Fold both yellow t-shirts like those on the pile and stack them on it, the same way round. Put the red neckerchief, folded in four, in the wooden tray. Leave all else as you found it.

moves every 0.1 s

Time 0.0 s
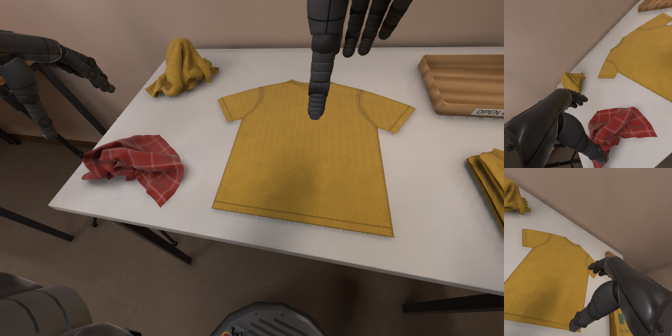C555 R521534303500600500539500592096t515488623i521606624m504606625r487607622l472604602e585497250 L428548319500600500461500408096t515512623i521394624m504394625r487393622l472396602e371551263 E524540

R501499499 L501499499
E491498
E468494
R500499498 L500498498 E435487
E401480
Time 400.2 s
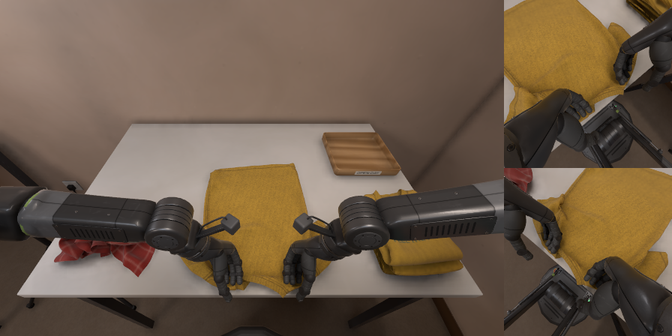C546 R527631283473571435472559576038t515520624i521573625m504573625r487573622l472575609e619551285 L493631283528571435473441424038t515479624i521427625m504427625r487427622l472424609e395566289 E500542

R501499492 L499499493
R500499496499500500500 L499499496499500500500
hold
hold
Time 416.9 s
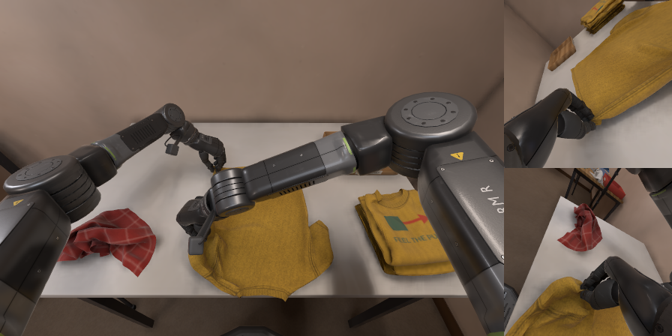C547 R471626310504600495407505537000t515538625i521550626m505549625r487547622l472549609e565547310 L472632374500600500401500489000t515461625i521446626m505448627r487453622l472451609e422571303 E500542

R505493498501497501500 L502496499
R509490498502496501500 L503495499
R512488498502495502500 L504495499
R516486498502493502500 L506494500
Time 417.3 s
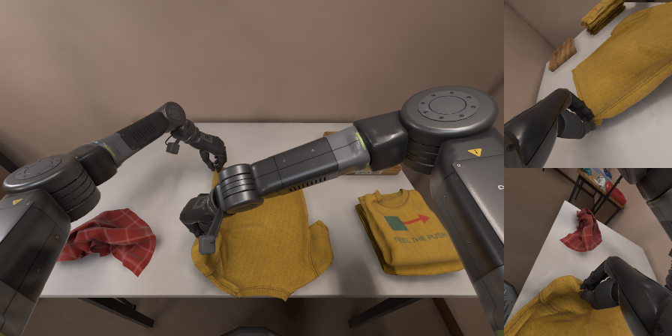C547 R475622310502600497405503531000t515538625i521550626m505549625r487547622l472549609e569545309 L473630374500600500401500489000t515461625i521446626m505448627r487453622l472451609e422571304 E500542

R518487498502493502500 L507494500
R520490498502492502500 L507495500
R521493498502491501500e520488494 L507496500
R521495499501489500500 L508496500500501500500
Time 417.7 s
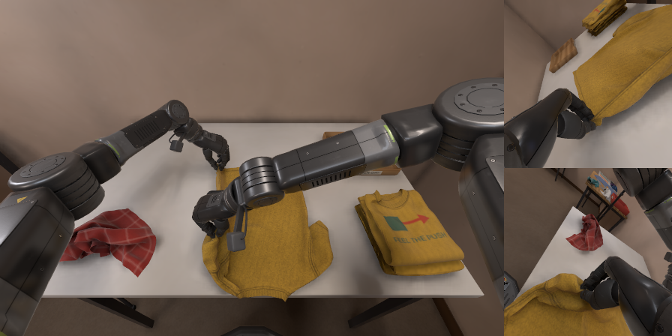C547 R481619310500600500402500522000t515538625i521550626m505549625r487547622l472549609e578541307 L475629375500600500401500489000t515461625i521446626m505448627r487453622l472451609e424570304 E500542

R522495499500489500500 L510496500
R522498499499489500500 L510498499500501500500
R522498499499489500500 L510497500500501500500
R521501499500490500500 L509498500500501499500
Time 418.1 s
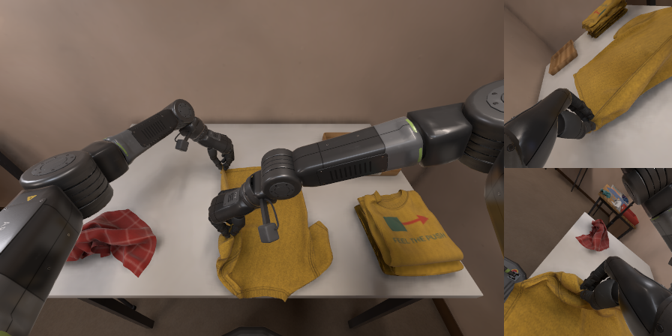C546 R491619310500600500400500504000t515538625i521550626m505549625r487547622l472549609e586540305 L480629375501600500400501491000t515461625i521446626m505448627r487453622l472451609e427570305 E500542

R521504499500491500500 L509500500500501498500
R521508499500491500500 L508502499500501497500
R520509500500490500500 L508502500501501497500
R519511500500491500500 L508502500501501497500
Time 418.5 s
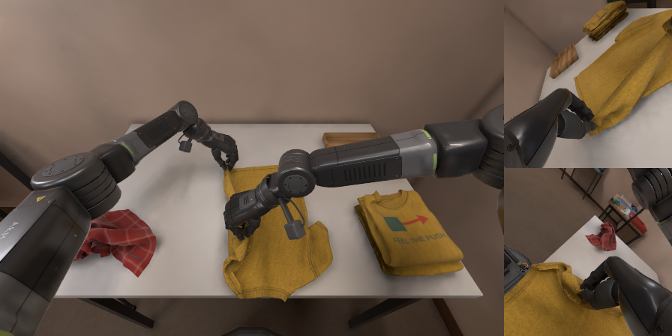C546 R499622310500600500400500491000t515538625i521550626m505549625r487547622l472549609e594545302 L483630376504600500400504492000t515461625i521446626m505448627r487453622l472451609e430571306 E500542

R519511500500491501500 L508503500
R518512500500492502500e515517493 L508504499500501497500
R517513500499493503500 L507504499500501497500
R515513500499494503500 L506504500500501497500
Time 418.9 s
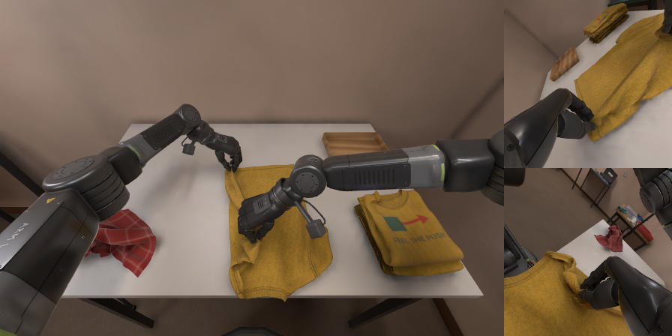C546 R506627311496600499402496481000t515538625i521550626m505549625r487547622l472549609e600553299 L486632376508600500401508494000t515461625i521446626m505448627r487453622l472451609e433573306 E500542

R513511500500495503500 L505504500
R510508500500496502500 L504503499501500498500
R506506499500497502500 L502502499
R502503499
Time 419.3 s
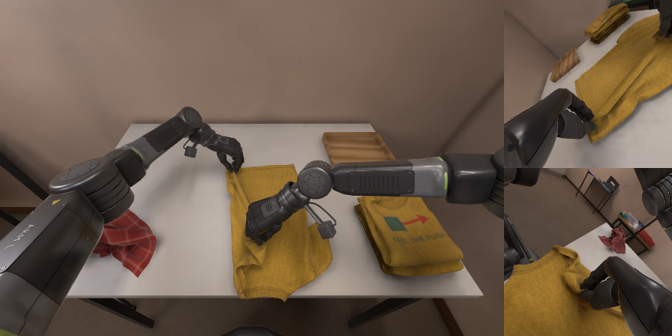C546 R509631311493600499403493476000t515538625i521550626m505549625r487547622l472549609e604558297 L488633376510599501401510494000t515461625i521446626m505448627r487453622l472451609e435574306 E500542

hold
L500499499500501500500
hold
hold
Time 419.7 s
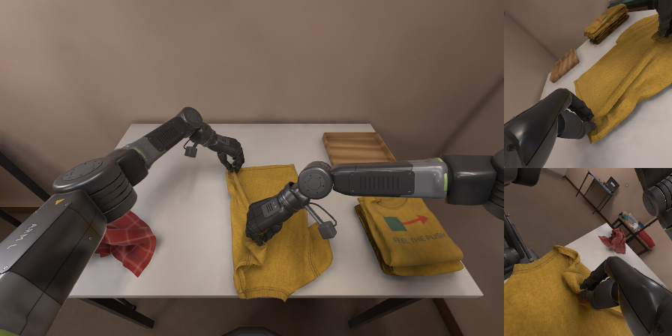C546 R510631311493600499403493476000t515538625i521550626m505549625r487547622l472549609e604559296 L488634376511599501401511495000t515461625i521446626m506448627r487453622l472451609e436574306 E500542

hold
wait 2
R499499498 L498498499
hold
hold
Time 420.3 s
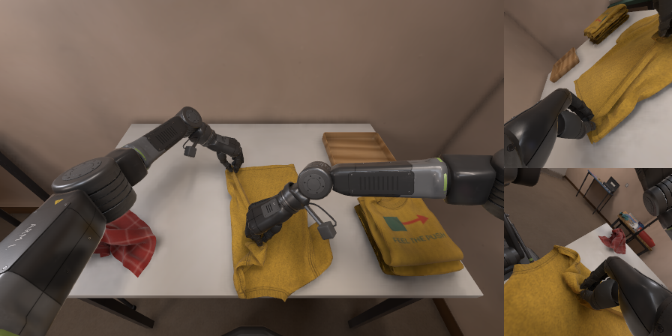C546 R509631311493600499403493476000t515538625i522550626m505549625r487547622l472549609e604559296 L487633377510599501401510495000t515461625i521446626m506448627r487453622l472451609e436574306 E500542

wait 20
R497496499500501499500 L499499499
R495493500500502499500 L498498499
R491490500500503499500 L498497498
R488488501500505499500 L497496498
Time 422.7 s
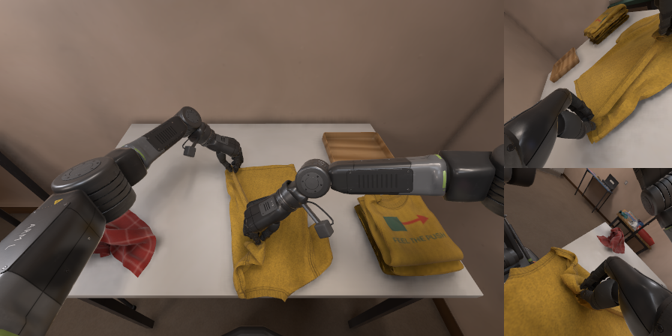C546 R508630311494600498403494477000t515538625i522550626m505549625r487547622l472549609e603557297 L487633377510599500401510495000t515461625i521446626m506448627r487453622l472451609e435574306 E500542

R484487501501506498500e488484508 L497496499
R482487502501506498500e483482510 L497496499
R481490502500506498500e481484510 L497497499
R480493503500507498500 L497497498500499500500
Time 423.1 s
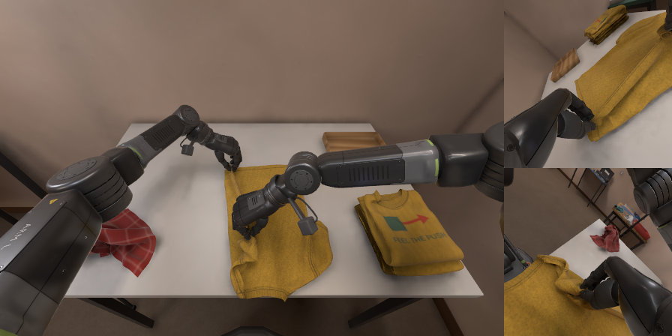C547 R501624312497600499401497486000t515538625i522550626m505549625r487547622l472549609e597550301 L486632376510599501401510495000t515461625i521446626m506448627r487453622l472451609e434574306 E500542

R479494504501507499500 L497496498
R478495504501506499500 L497497498500499501500
R477496504500506499500 L497497498
R477497504500506498500 L498497498500499501500
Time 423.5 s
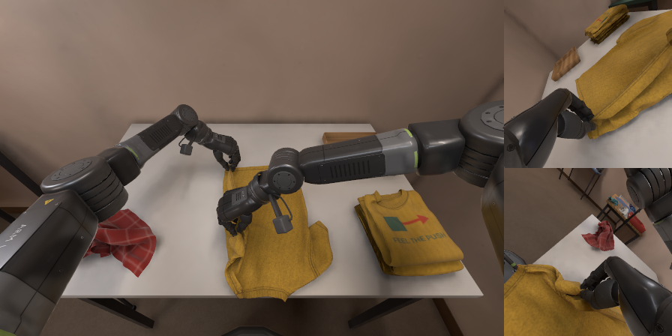C546 R492623314499600499400499495000t515538625i522550626m505549625r487547622l472549609e588546305 L485631376510600501401510493000t515461625i521446626m506448627r487453622l472451609e432574306 E500542

R479499505501506499500e475490507 L497498498
R480501505501506500500 L497498499500500501500
R482504504500505500500 L498498499500500501500
R485506503500504500500 L499498499500500502500
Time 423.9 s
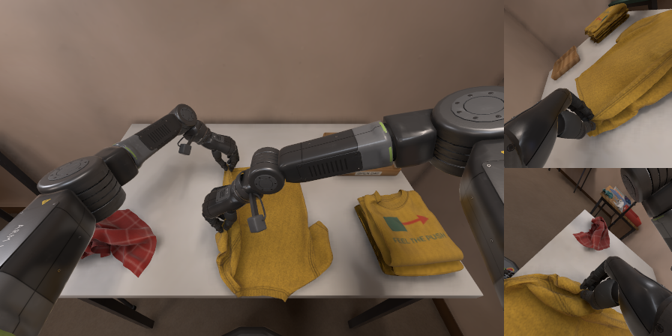C546 R484624316500600500400500503000t515538625i522550626m505549625r487547622l472549609e579544307 L484631376508600500401508493000t515461625i521446626m506448627r487453622l472451609e432573306 E500542

R489506503500503500500 L499498498
R493504502501503500500 L499498498
R496501500
hold
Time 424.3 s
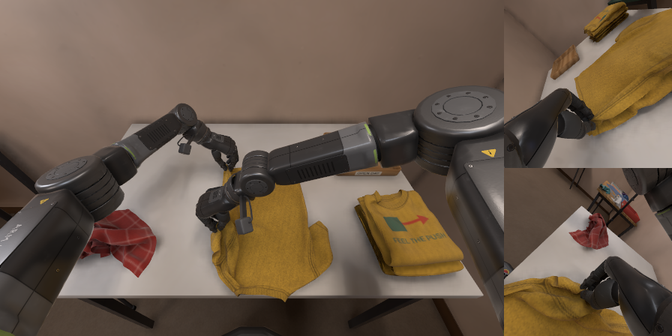C546 R481626317501600500400501507000t515538625i522550626m505549625r487547622l472549609e574544308 L483631376507600500401507493000t515461625i521446626m506448627r487453622l472451609e431573306 E500542

R500499499
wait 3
R501499499
L501498499
hold
R501499499
hold
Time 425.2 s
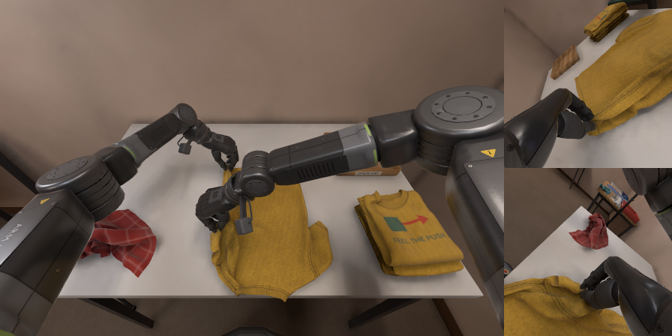C546 R480626318500600500400500507000t515538625i521550626m505549625r487547622l472549609e574544308 L483631376507600500401507493000t515461625i521446626m506448627r487453622l472451609e431573306 E500542

hold
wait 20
R503498499 L502499499
R506496499500499500500
R510495499500498501500 L503499498500500499500
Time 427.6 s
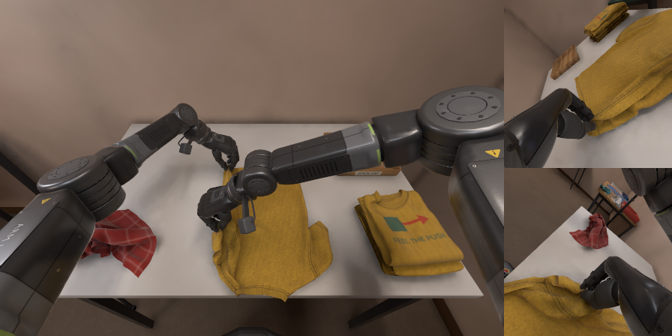C546 R482625318500600500400500506000t515538625i521550626m505549625r487547622l472549609e576544308 L484631376507600500401507493000t515461625i521446626m506448627r487453622l472451609e432573306 E500542

R512494498500498501500 L504498498
R515496498500498500500 L505498498500500499500
R517497498500497499500 L506498499500500499500
R518500498500496500500e516503496 L506500499500501499500
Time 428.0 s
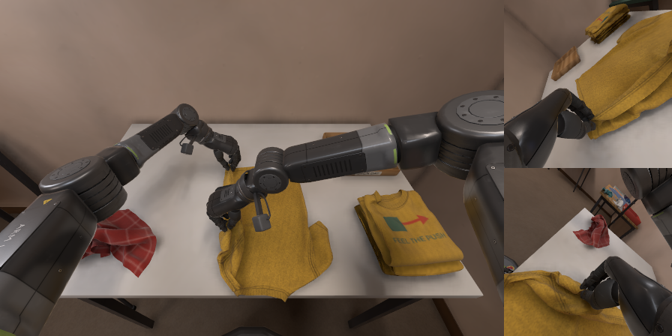C546 R488624317500600500400500502000t515538625i521550626m505549625r487547622l472549609e582545307 L485631376509600500401509493000t515461625i521446626m506448627r487453622l472451609e432573306 E500542

R518502498500496500500 L507501499500501499500
R518504498500495500500 L506502499500501499500
R517505498500495500500 L505501500501501498500
R517507497499495501500 L505502499
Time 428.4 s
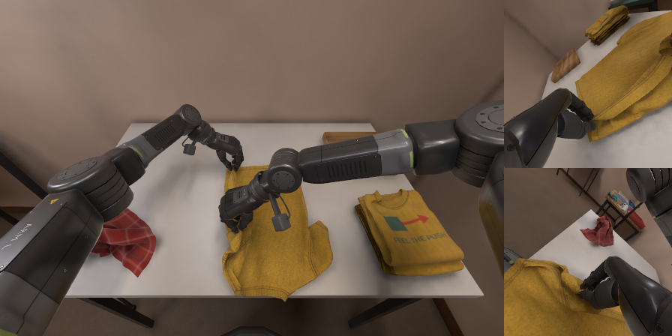C547 R494626317500600500400500496000t515538625i522550626m505549625r487547622l472549609e588547305 L487632376511599500401511494000t515461625i521446626m506448627r487453622l472451609e435574306 E500542

R515508498500496503500 L505503499500500498500
R514510498500496503500 L504503499500500498500
R512509499500497503500 L503503499500500498500
R508507499500498502500 L502501499
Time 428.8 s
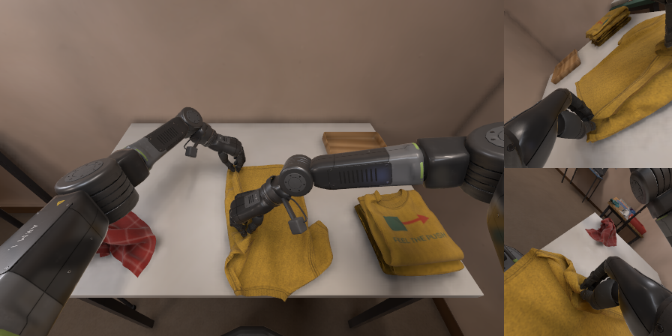C547 R500630316495600500401495491000t515538625i522550626m505549625r487547622l472549609e595553302 L489633376514599500401514494000t515461625i521446626m506448627r487453622l472451609e437575306 E500542

R505505499500498501500 L501501499500500499500
R502502499
hold
R500499499
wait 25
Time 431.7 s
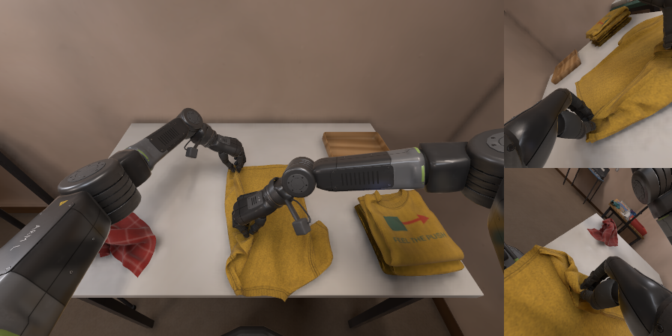C547 R501631316495600500401495489000t515538625i522550626m505549625r487547622l472549609e596556301 L490634377514599500401514495000t515461625i521446626m506448627r487453622l472451609e438575306 E500542

R498496499500500501500
R496493499500500502500
R494490498500501503500
R492488498499501504500
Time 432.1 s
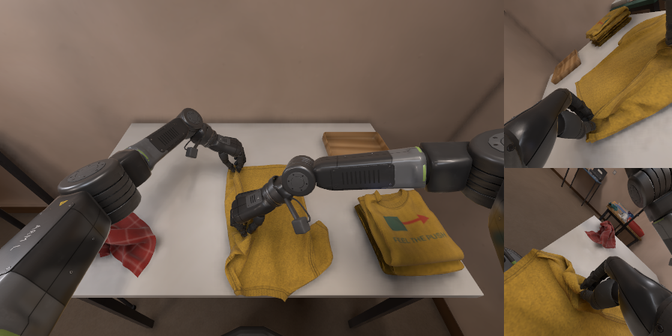C547 R499628316492600499401492490000t515538625i522550626m505549625r487547622l472549609e596555301 L490634377514599500401514495000t515461625i521446626m506448627r487453622l472451609e438575306 E500542

R490485498499501506500e499499500
R489484498499501506500e501500499
R490484499500501507500e501502499
R491486498500500508500
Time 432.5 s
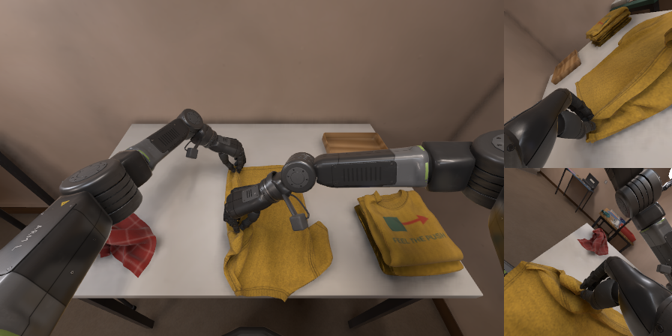C546 R495623316483599499402483491000t515538625i522550626m505549625r487547622l472549609e597555301 L490634377514599500401514495000t515461625i521446626m506448627r487453622l472451609e438575306 E500542

R492487498500500509500
R493487498499501509500
R494488498499501510500
R494489498499501510500
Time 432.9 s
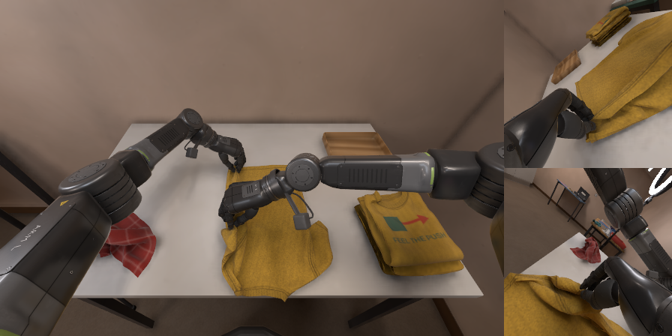C546 R491618315470595498405470492000t515538625i522550626m505549625r487547622l472549609e600560299 L490634377514599500401514495000t515461625i521446626m506448627r487453622l472451609e438575306 E500542

R494491498499501509500
R495492498499501508500
R497494498500500507500
R499496499500500505500
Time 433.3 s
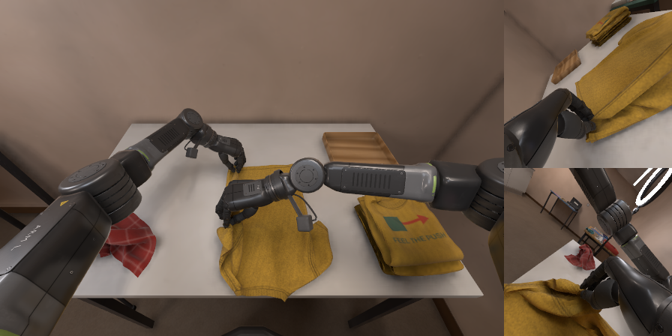C546 R489615315460592497409460493000t515538625i522550626m505549625r487547622l472549609e602566297 L490634377514599500401514495000t515461625i521446626m506448627r487453622l472451609e438575306 E500542

R499497499
hold
hold
hold
hold
hold
hold
hold
hold
hold
hold
hold
hold
hold
hold
hold
hold
hold
hold
hold
hold
hold
hold
hold
hold
hold
R500499499
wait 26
R500497499
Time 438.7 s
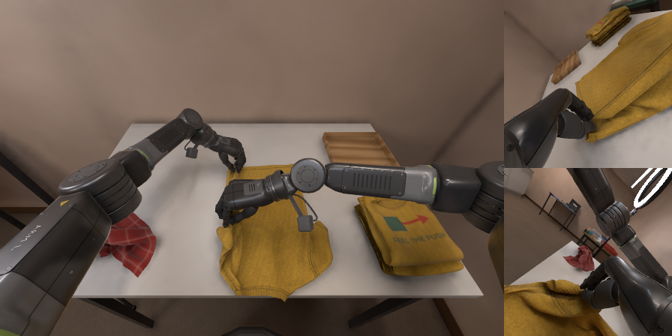C546 R489615315459591497409459493000t514538625i522550626m505550625r487547622l472549609e603567296 L490634377514599500401514495000t515461625i521446626m506448627r487453622l472451609e438575306 E500542

R499495498
R499493498500500501500
R498491497
R498489497500500502500
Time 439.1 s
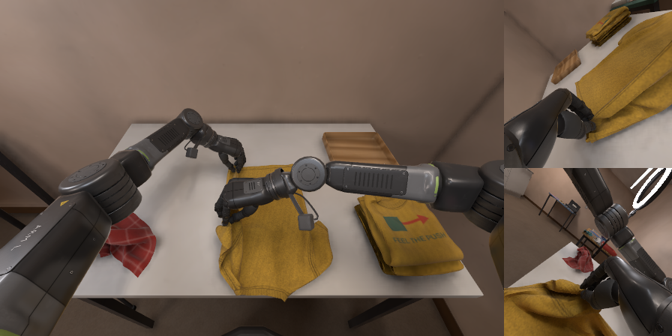C546 R489613315459591497409458493000t514538625i522550626m505550625r487547622l472549609e603566296 L490634377514599500401514495000t515461625i521446626m506448627r487453622l472451609e438575306 E500542

R497487496
R498488497500500501500
R498488497500500501500e500493501
R499491497e500495501
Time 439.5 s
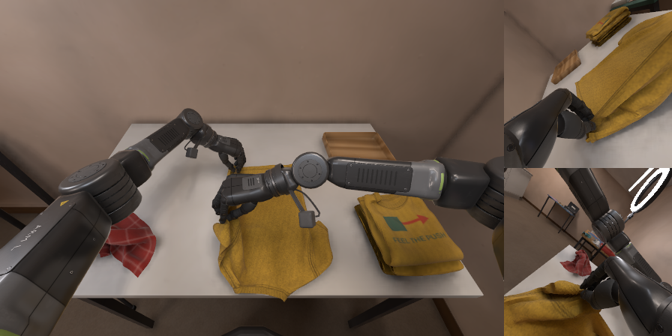C546 R488608314457590497410457493000t514538625i522550626m505550625r487547622l472549609e603564296 L490634377514599500401514495000t515461625i521446626m506448627r487453622l472451609e438575306 E500542

R499494497500500501500e500497500
R499497498
hold
hold
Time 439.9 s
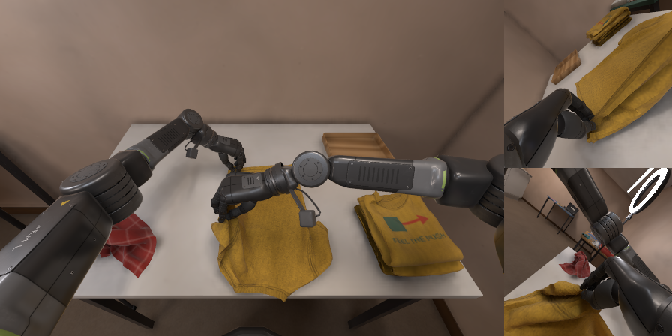C546 R488607314456590497410456494000t514538625i521550626m505550625r487547622l472549609e603563297 L490634377514599500401514495000t515461625i521446626m506448627r487453622l472451609e438576306 E500542

hold
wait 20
R498500499500501499500 L499498498
R495503498500502498500
R491505498500503497500 L498497499500500501500
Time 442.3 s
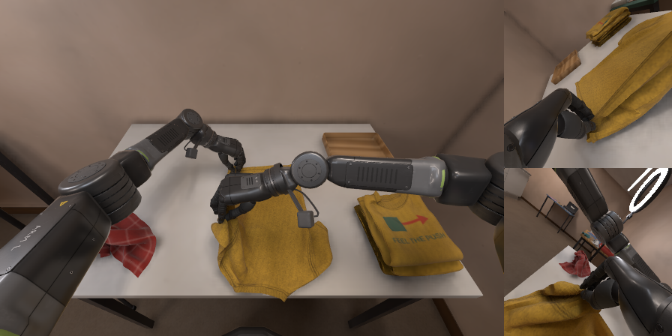C546 R487607314457590497410457494000t514538625i521550626m505550625r487547622l472549609e602562297 L489634377514599500401514495000t515461625i521446626m506448627r487453622l472451609e437576306 E500542

R487508497500505495500 L498496499
R484510498500506494500 L497495498500500502500
R483512497500507493500 L496496498
R483512497500507494500e453437515 L496496498500500502500
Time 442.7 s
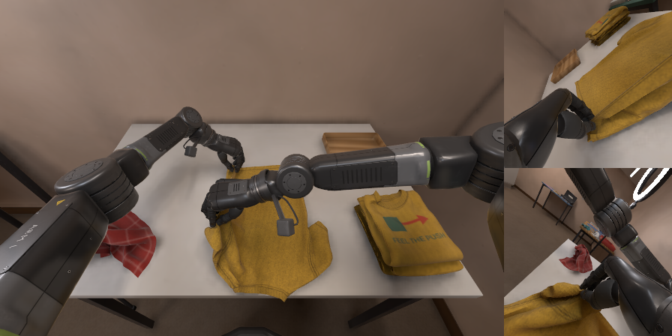C546 R481612313464593500407464502000t514538625i521550626m505550625r487547622l472549609e593550303 L488633377512599500401512494000t515461625i521446626m506448627r487453622l472451609e436575306 E500542

R484511495500506494500e431416509 L497495498e498499501
R486512497500507494500e418419499 L496495498500500502500e495495500
R487513498500508493500e424444493 L494495498501499501500e492494501
R487514500500509493500e438471492 L494496498501499502500e494496500
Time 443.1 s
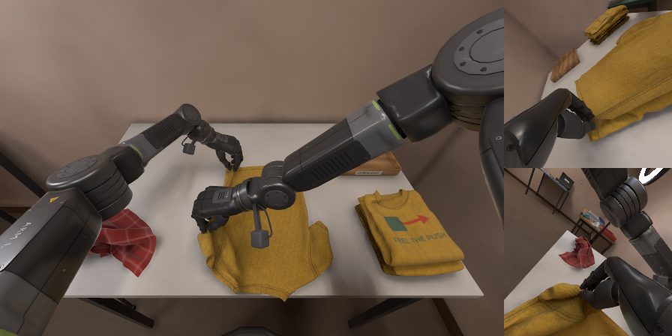C547 R476617312471596502405471509000t514538625i522550626m505550625r487547622l472549609e565521303 L487631376510600500401510494000t515461625i521446626m506448627r487453622l472451609e434573306 E500542

R486514499500508493500e447485492 L495495498500499502500e496498500
R486515498499508494500e453492492 L496496498e497498500
R487515498499508494500e458497492 L494497499500499501500
R488516498500509494500e462500492 L494497499500499502500
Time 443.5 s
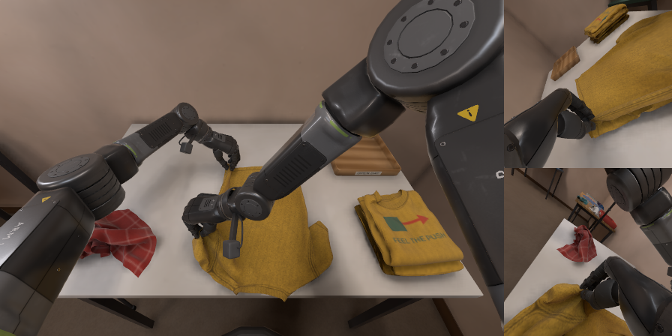C546 R470624312482598503404481522000t514538624i522550626m505550625r487547622l472549609e545517300 L484630376508600500401508493000t515461625i521446626m506448627r487453622l472451609e432572306 E500542

R490517498500509495500e466504493 L493498498500499502500
R492516497499508496500e471506494 L494498498500499502500
R493514498499507497500e478507496 L494498498500499502500
R495511498499505498500e485507498 L497498499500499502500
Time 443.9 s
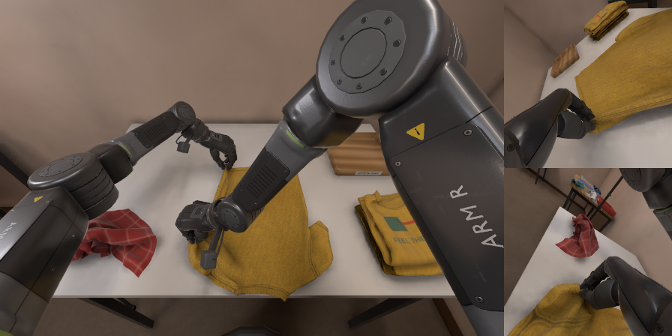C546 R467630312488599504406487532000t514538624i522550626m505550625r487547622l472549609e534519298 L482630376505600500400505492000t515461625i521446626m506448627r487453622l472451609e429571306 E500542

R497509498500504498500e489507499 L497498499
R499505499
hold
hold
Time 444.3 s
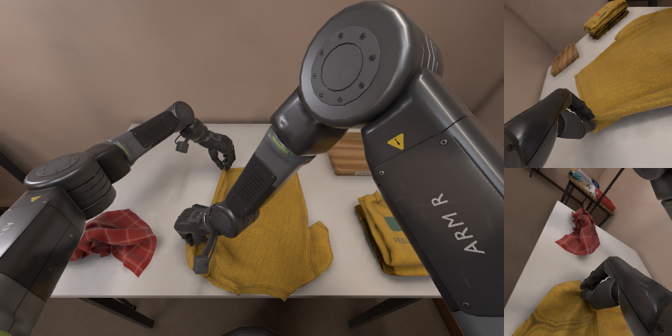C546 R466634312490599504407490536000t514538624i522550626m505550625r487547622l472549609e531521298 L480630376504600500401504491000t515461625i521446626m506448627r487453622l472451609e429571306 E500542

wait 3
R500499499 L501499499
R500499499500501500500 L502499499
hold
hold
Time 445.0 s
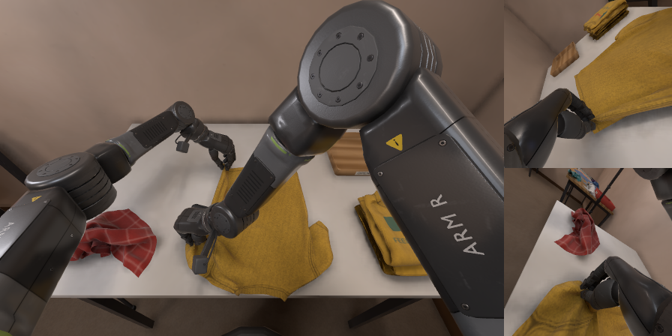C546 R466634312491599504408490537000t514538624i522550626m505550625r487547622l472549609e530520297 L481630376504600500400504491000t515461625i521446626m506448627r487453622l472451609e429571306 E500542

hold
Rt506539478i497477488m500490494r500501500l500501500
R499499499499500499500t504524489i498490495m500500498r499508501l498506501
Rt501498498i499510500m500512500r499517501l498516501
R498498500t501482500i500519500m501517500r500526501l500522500
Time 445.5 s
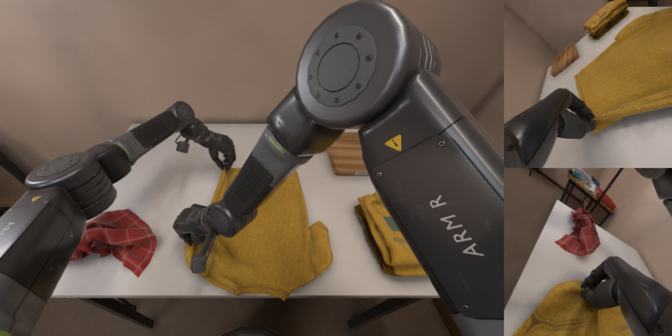C546 R465634312491600503408491537000t514539624i521552626m504552625r487551622l471552610e530520297 L481630376504600500400504491000t515461625i521446626m506448627r487453622l472451609e429571306 E500542

R499498500500500499500t501479501i501520500m500516500r500518500
R499498500i501516499m500514500r501510498
R499499500500500499500t500494500i500506499m500507500l501506499
Ri500501500m500503501r501501499
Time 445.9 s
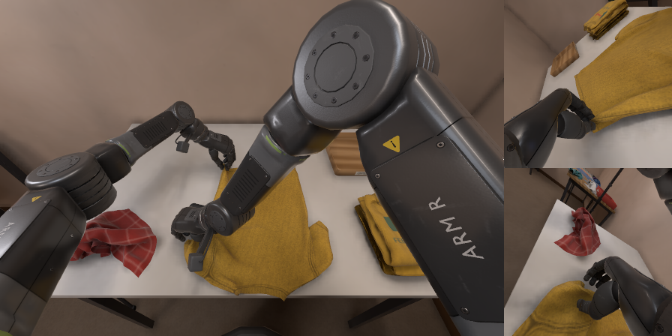C546 R465634312493600503408492537038t515520624i521573625m504572625r487572621l472573609e529520297 L481630376504600500401504491000t515461625i521446626m506448627r487453622l472451609e429571306 E500542

Rt500501500
hold
hold
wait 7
R501496499499500501500
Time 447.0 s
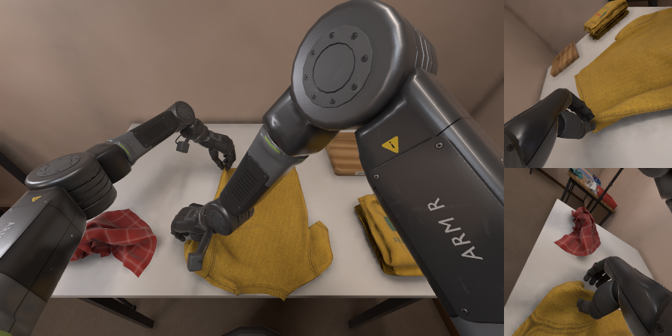C546 R465634312493600503407492537037t515521624i521573626m504572626r488573621l472575609e529520296 L481630376504600500400504491000t515461625i521446626m506448627r487453622l472451609e429571306 E500542

R502493500498499502500
R502489501496499504500
R502485501495499506500e535509516
R502482502493499507500e542511517
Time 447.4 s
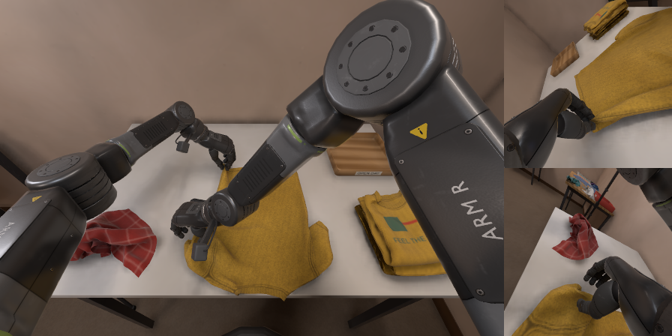C546 R465629312487599497408489537037t515521624i521573626m504572626r488573621l472575609e537521300 L481630376504600500401504491000t515461625i521446626m506448627r487453622l472451609e429571306 E500542

R502481503493499508500e543512515
R502480504492499508500e541516513
R501480503492499508500
R501480503491499507500
